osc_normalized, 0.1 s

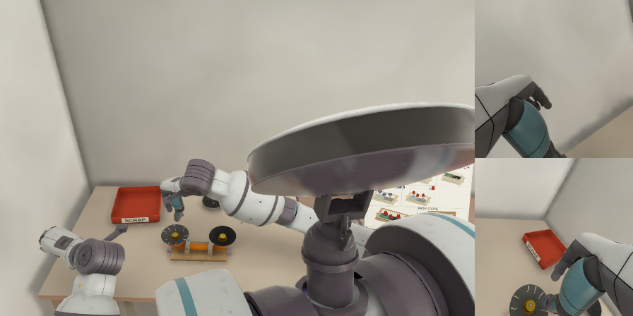R 699 126 183, 5 2 -100, 96 29 5, 15, tips 22 33 153, 23 83 155, 8 54 93. L 621 455 191, 46 20 -86, -50 -74 -44, 72, tips 21 5 153, 22 -121 154, 8 -54 93. Base. Camera -144 243 980, 77 -30 -57, -34 -94 4

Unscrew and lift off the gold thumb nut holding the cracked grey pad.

[-0.014, 0.008, -0.013, -0.015, 0.017, -0.004, 0.75, 0.000, 0.000, 0.000, 0.000, 0.000, 0.000, 0.000, 0.000, 0.000, 0.000, 0.000, 0.000, 0.000, 0.000, 0.000, -0.21, 0.000, 0.000, 0.000, 0.000, 0.000, 0.000, 0.000, 0.000, 0.000, 0.000, 0.000, 0.000]
